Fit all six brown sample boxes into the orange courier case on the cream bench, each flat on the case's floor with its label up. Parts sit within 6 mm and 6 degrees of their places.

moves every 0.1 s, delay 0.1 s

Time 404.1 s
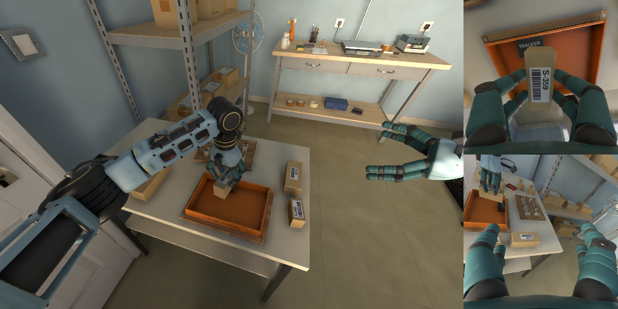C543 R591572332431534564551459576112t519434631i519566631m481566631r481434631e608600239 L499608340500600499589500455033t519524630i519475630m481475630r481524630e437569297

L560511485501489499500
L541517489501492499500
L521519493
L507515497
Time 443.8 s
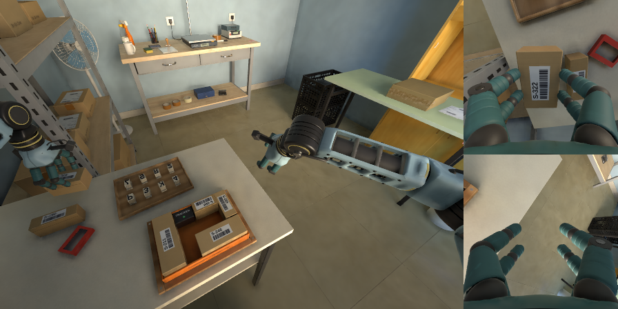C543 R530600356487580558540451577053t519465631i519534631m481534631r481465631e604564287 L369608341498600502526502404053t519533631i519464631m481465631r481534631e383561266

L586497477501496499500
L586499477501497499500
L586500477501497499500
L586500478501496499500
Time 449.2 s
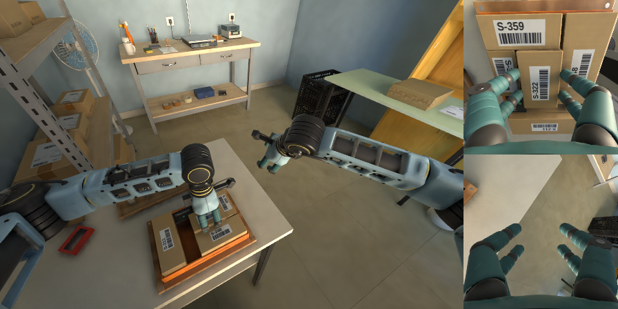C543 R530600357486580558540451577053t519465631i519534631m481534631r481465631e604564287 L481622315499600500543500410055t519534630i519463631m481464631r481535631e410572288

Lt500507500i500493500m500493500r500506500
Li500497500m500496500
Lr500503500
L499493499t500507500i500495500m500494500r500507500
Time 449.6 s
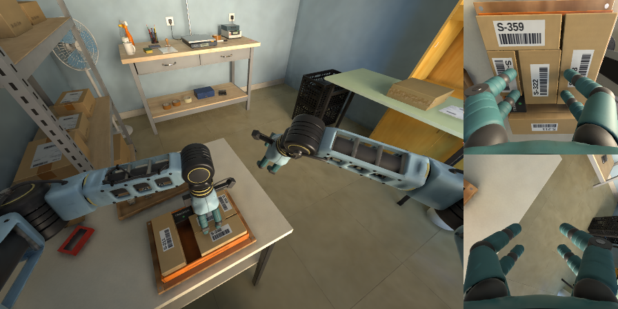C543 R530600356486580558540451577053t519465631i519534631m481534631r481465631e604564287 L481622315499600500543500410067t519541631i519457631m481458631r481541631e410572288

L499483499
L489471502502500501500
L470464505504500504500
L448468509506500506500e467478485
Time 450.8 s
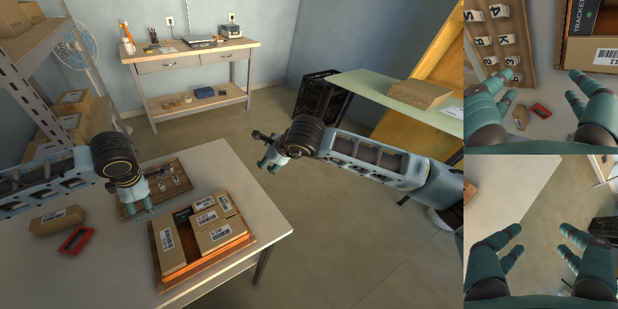C543 R530600356486580558540451577053t519465631i519534631m481534631r481465631e604564287 L432610321482596520542526413079t519548631i519453631m481453631r481547631e381560263

L415499485510499510500
L416499481510499510500
L417499478510500510500
L418500478507500508500
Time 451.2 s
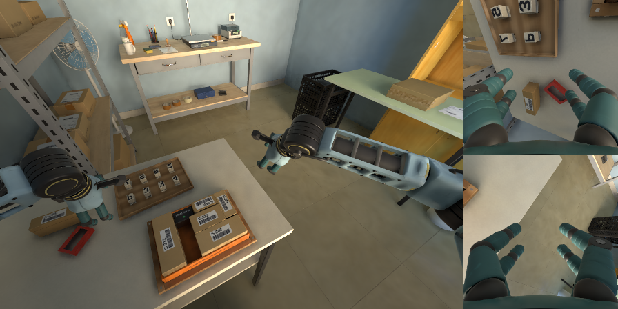C543 R530600357486580558540451577053t519465631i519534631m481534631r481465631e604564287 L403610317473591530539539417079t519548631i519453631m481452631r481547631e373555239

L419503480502500503500e504484448
L426508490493499495500e502495476
L440513502483499485500
L457515513477499479500
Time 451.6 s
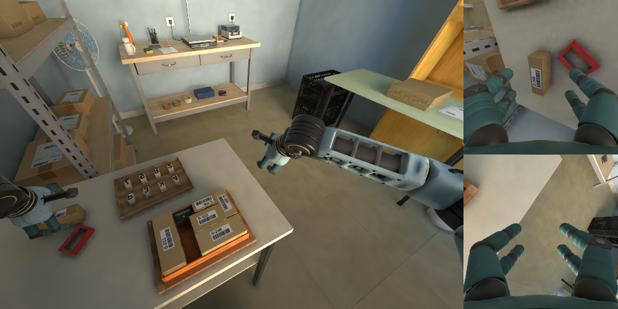C543 R530600357486580558540451577053t519465631i519534631m481534631r481465631e604564288 L376611311469589533537544418079t519548631i519453631m481452631r481547631e373549220

L472514518475500477500
L484511517479500481500
L491507512485500486500
L496504506491500492500
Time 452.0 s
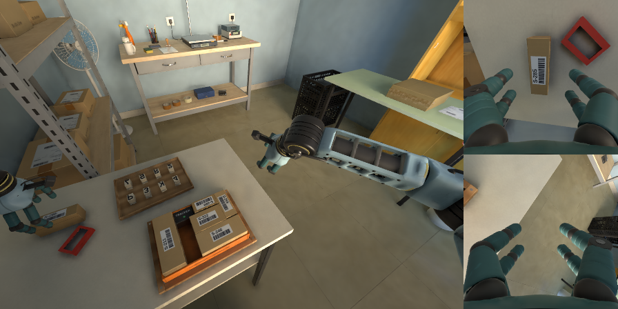C543 R530600357487580558540451577053t519465631i519534631m481534631r481465631e604564287 L364616315493599508544510411079t519548631i519453631m481452631r481547631e373554234

L499501502
hold
hold
hold
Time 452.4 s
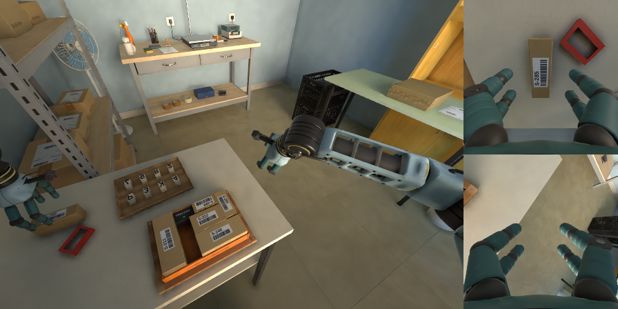C543 R530600357487580558540451577053t519465631i519534631m481534631r481465631e604564287 L363618317500600500545500411079t519548631i519453631m481452631r481547631e374556241

hold
hold
L502499499
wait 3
L502508500t500493501i500506500m500506500r500494500
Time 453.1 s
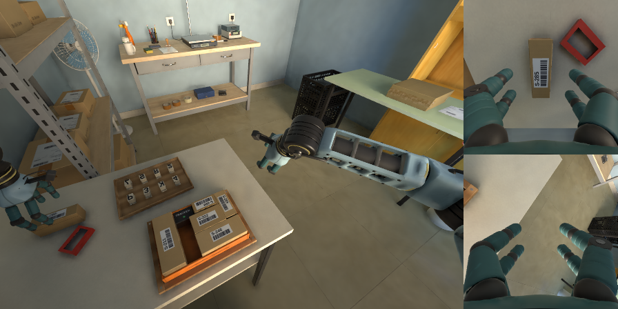C543 R530600357487580558540451577053t519465631i519534631m481534631r481465631e604564287 L363618317500600500545500411079t519548631i519453631m481452631r481547631e374556241

L503518500t500487501i500512500m500512500r500488500
L502524500t500487500i500512500r500488500
L502522499t500489500i500512500m500512500r500488500
L501515499t500488500i500512500m500512500r500488500
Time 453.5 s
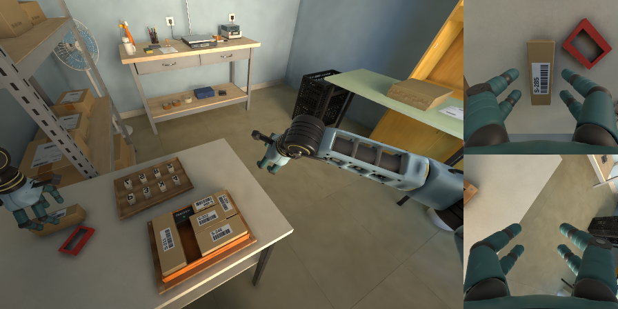C543 R530600357487580558540451577053t519465631i519534631m481534631r481465631e604564287 L363623317500600500545500411057t519535631i519463631m481462631r481537631e374556242

Lt500488500i500512500m500512500r500488500
Lt500495500i500511500m500512500r500489500
Lt500498500i500505500m500506500r500495500
Lt500498500i500502500m500501500r500499500
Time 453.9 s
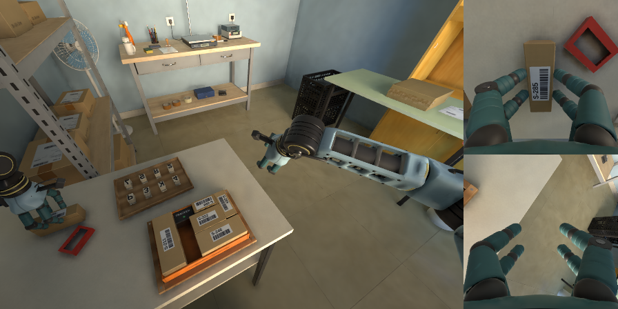C543 R530600357487580558540451577053t519465631i519534631m481534631r481465631e604564287 L364626317500600500545500411036t519526631i519473632m481474632r481526631e374557242

Lt500491498i500510497m500509497r500490497
Lt500485495i500519493m500519493r500480493
Lt500482493i500526490m500525490r500474490
Lt500483494r500475491
hold
L501494499
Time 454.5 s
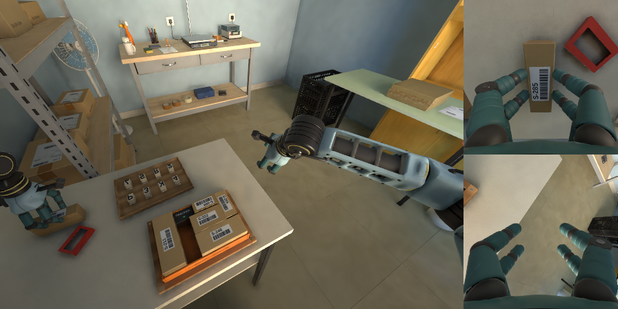C543 R530600357487580558540451577053t519465631i519534631m481534631r481465631e604564287 L364626317500600500545500411033t519523630i519474631m481475631r481524631e374557242

L501487499
L502472499
L503454498
L517449496501506499500
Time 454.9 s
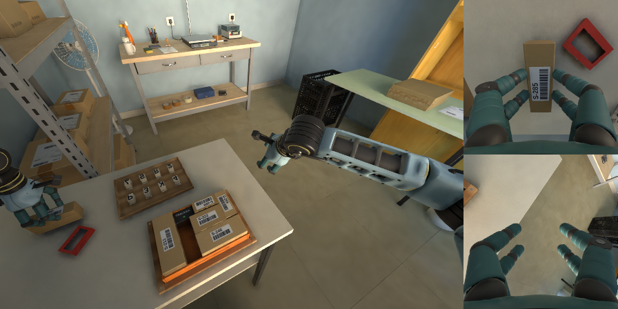C543 R530600357487580558540451577053t519465631i519534631m481534631r481465631e604564287 L364621317500600500545500411033t519523630i519474631m481475631r481524631e374557242

L539457493501517498500
L561473490502527498500
L574487487502533498500
L580494486502535497500
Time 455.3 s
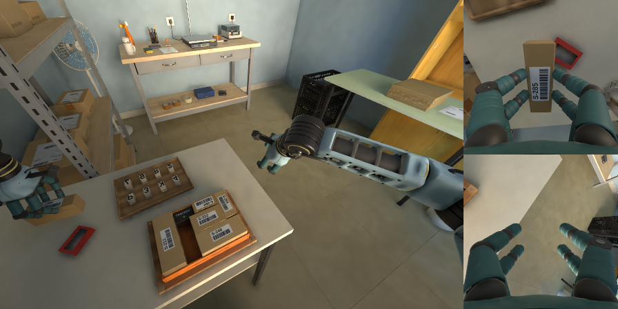C543 R530600357487580558540451577053t519465631i519534631m481534631r481465631e604564287 L376608315501600502527502404033t519523630i519474631m481475631r481524631e373554238

L582498485502536497500
L582499485502536497500
L582500486503536497500
L583500486503536497500
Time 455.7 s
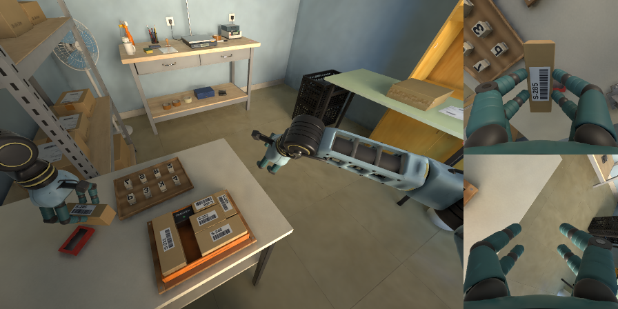C543 R530600357487580558540451577053t519465631i519534631m481534631r481465631e604564287 L403607311504600504486504401033t519523630i519474631m481475631r481524631e373554237

L583500486503536497500e504506529
L583499485504536497500e508507535
L583499485504536498500e512506544
L582499485505536498500e516509548
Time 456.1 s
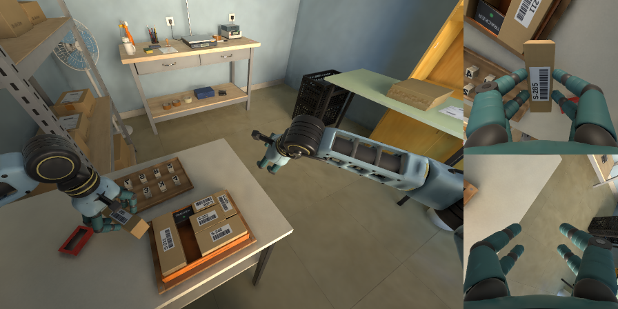C543 R530600357487580558540451577053t519465631i519534631m481534631r481465631e604564287 L430608307508600505448509415033t519523630i519474631m481475631r481524631e374556246

L580499485505536498500
L574500486505533498500
L565500488504528498500
L549502490503521499500
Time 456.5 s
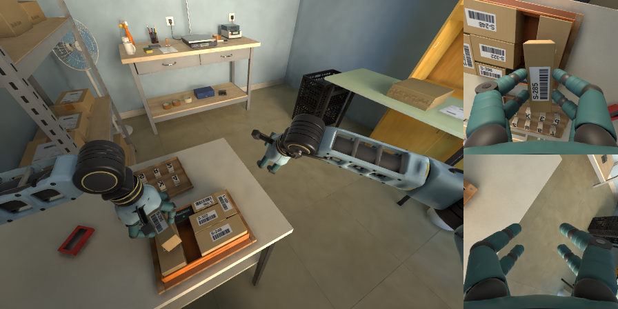C543 R530600357487580558540451577053t519465631i519534631m481534631r481465631e604564287 L456607303511599507419513442033t519523630i519474631m481475631r481524631e380558262

L533505493502514499500
L518506495502508499500
L508504497501504499500
hold
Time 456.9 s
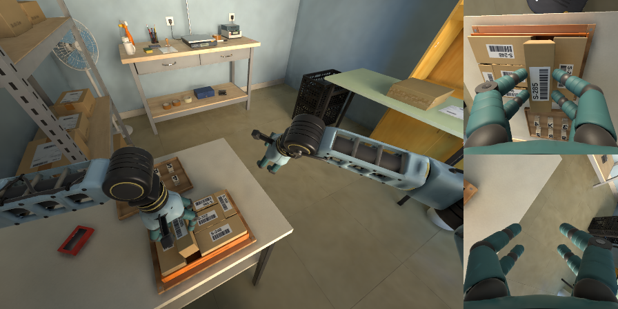C543 R530600357487580558540451577053t519465631i519534631m481534631r481465631e604564287 L467609301513599508411515456033t519523630i519474631m481475631r481524631e387561272

hold
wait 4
L499500499
hold
hold
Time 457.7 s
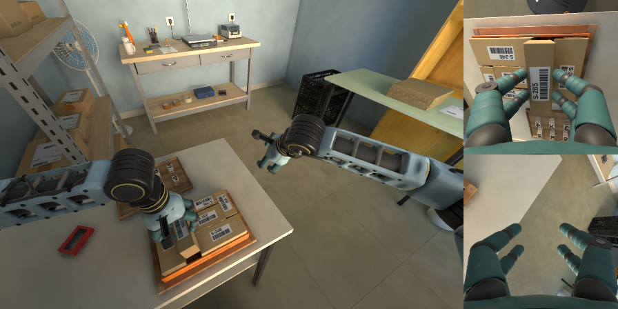C543 R530600357487580558540451577053t519465631i519534631m481534631r481465631e604564287 L467609301514599508411515457033t519523630i519474631m481475631r481524631e387561272

hold
L500505499
L499511499501499500500
L497511498
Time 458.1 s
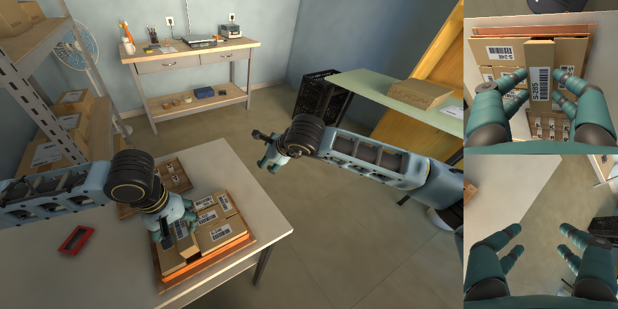C543 R530600357487580558540451577053t519465631i519534631m481534631r481465631e604564287 L467610301514599507411515457033t519523630i519474631m481475631r481524631e387561272

L496507497500500501500
L500504499497500508500
L506505501494500514500
L508508501496500515500
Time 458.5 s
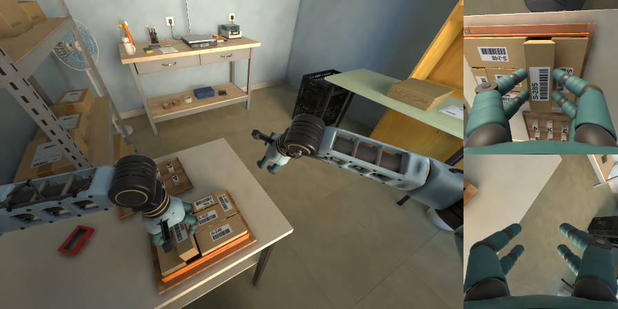C543 R530600357487580558540451577053t519465631i519534631m481534631r481465631e604564288 L466613301510599506411511457033t519523630i519474631m481475631r481524631e387563272

L506510499500500511500
L503507495503500505500
L502504493
L501503495499500499500
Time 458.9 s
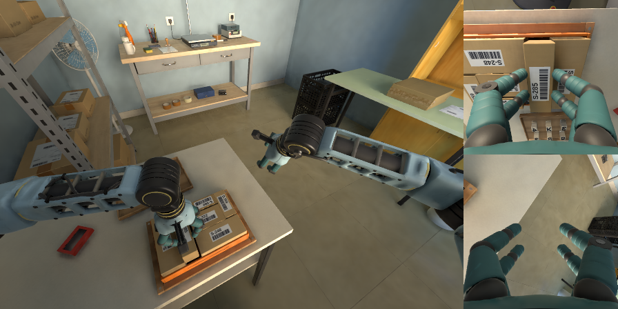C543 R530600356486580558540451577053t519465631i519534631m481534631r481465631e603564287 L468616300498600505410500456033t519523630i519474631m481475631r481524631e395564280

L500506499496500498500
L500509501495500498500
L500511501
L500512501
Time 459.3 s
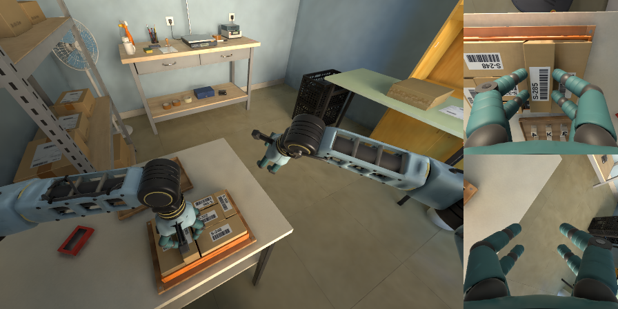C543 R530600356486580558540451577053t519465631i519534631m481534631r481465631e604564287 L468618300499600502410500456033t519523630i519474631m481475631r481524631e395565279

L500512500
L501509500
L501505500
L500502500
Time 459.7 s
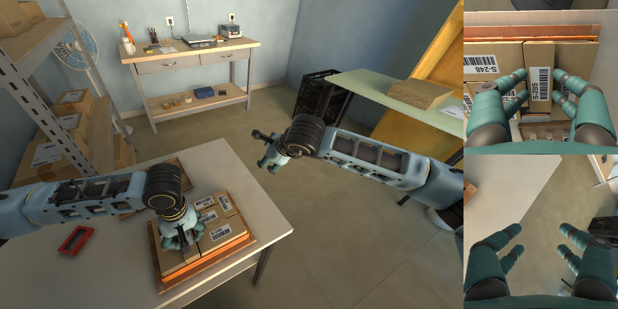C543 R530600357486580558540451577053t519465631i519534631m481534631r481465631e604564287 L468622301499600501410500456033t519523630i519474631m481475631r481524631e395567279

hold
hold
Lt500492498i500513496m500513496r500488497
L500499499t500501500i500501500m500501500r500501500
Lt500502500i500498500m500498500r500502500
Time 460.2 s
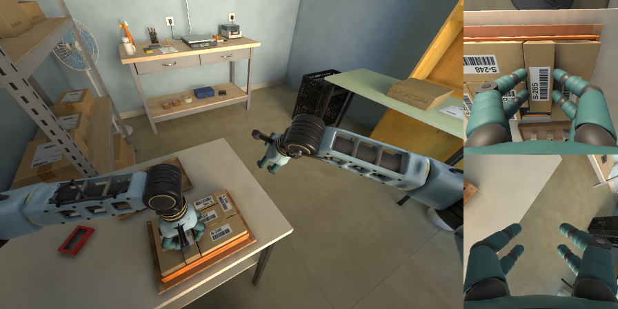C543 R530600357486580558540451577053t519465631i519534631m481534631r481465631e604564287 L468622301500600501410500456034t519523631i519474631m481475631r481524631e395567279

Lt500504500i500496500m500496500r500504500
Lt500506500i500494500m500494500r500505500
Lt500506500i500494500r500505500
Lt500504500i500498500m500497500
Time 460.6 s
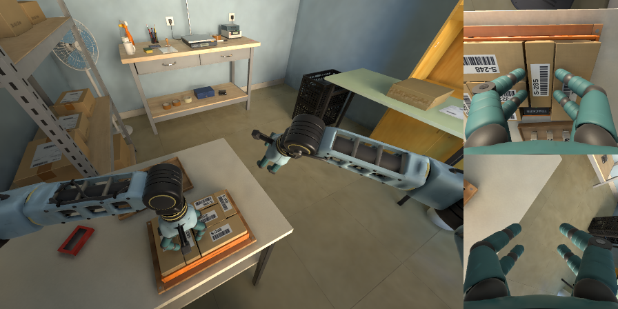C543 R530600357486580558540451577053t519465631i519534631m481534631r481465631e604564287 L468622301500600501410500456043t519529631i519469631m481470631r481529631e395567279

Lr500502500
L500494499t500509500i500492500m500491500r500509500e499494501
L500484499i500492500
L493468499
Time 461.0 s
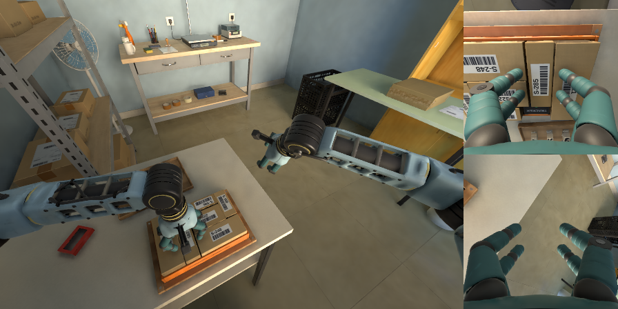C543 R530600357486580558540451577053t519465631i519534631m481534631r481465631e604564287 L468621301500600501410500456054t519535631i519465631m481465631r481535631e395567279

L481453498
L463446497
L447449496500500500500
L439456495500500500500
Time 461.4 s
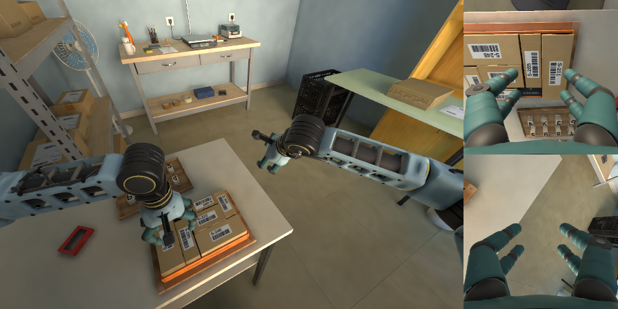C543 R530600356486580558540451577053t519465631i519534631m481534631r481465631e603564287 L461607300500600502410501456064t519540631i519460631m481460631r481539631e390560276

L439463496
L450470496
L463478497500500501500
L478487498
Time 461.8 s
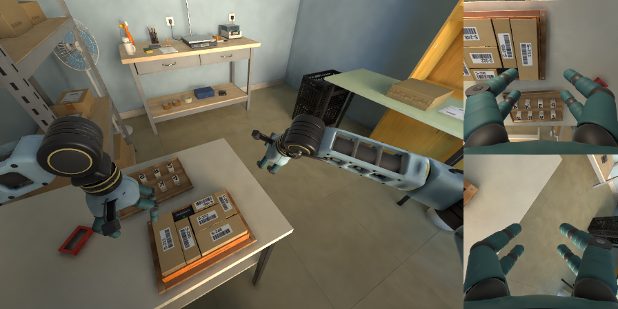C543 R530600357486580558540451577053t519465631i519534631m481534631r481465631e604564287 L443595299501600502410502457064t519540631i519460631m481460631r481540631e379554260

hold
hold
L499499499
hold
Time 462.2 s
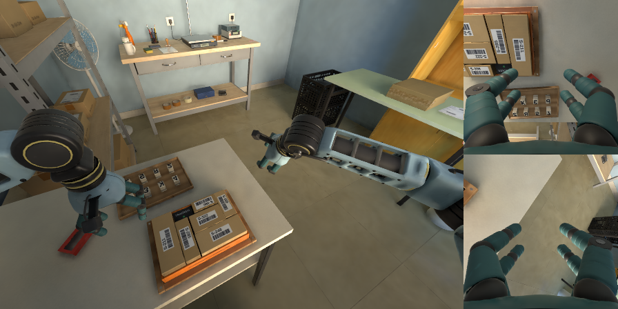C543 R530600357487580558540451577053t519465631i519534631m481534631r481465631e604564287 L438592299500600502410501457064t519540631i519460631m481460631r481540631e377553255

hold
hold
hold
hold
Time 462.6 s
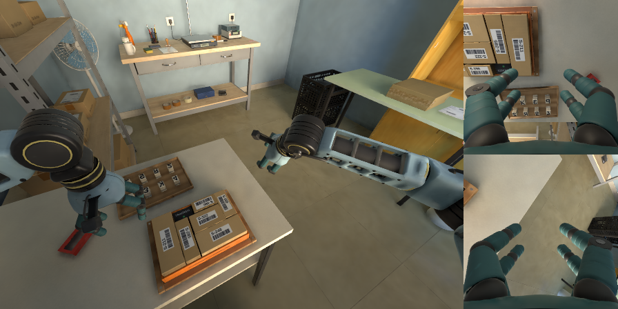C543 R530600357487580558540451577053t519465631i519534631m481534631r481465631e604564287 L438592299500600502410501457064t519540631i519460631m481460631r481540631e377553255

hold
hold
hold
hold
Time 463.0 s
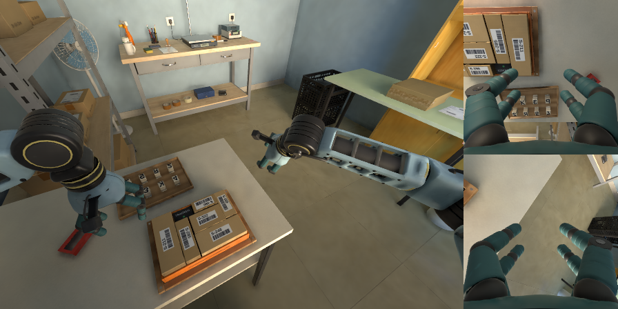C543 R530600357487580558540451577053t519465631i519534631m481534631r481465631e604564287 L438592299500600502410501457064t519540631i519460631m481460631r481540631e377553255

done
